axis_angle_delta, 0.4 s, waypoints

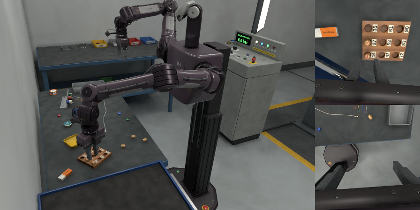R 282 -432 276, 0 0 -100, 0 -100 0, 110. L 622 192 65, 0 0 -100, -87 -50 0, 27. Base. Camera 757 1051 775, -39 -78 -48, -90 43 5

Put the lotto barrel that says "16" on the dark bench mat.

right position: 0.0 0.0 0.0
left position: 0.0 0.1 -3.7
base: 0.0 0.0 0.0
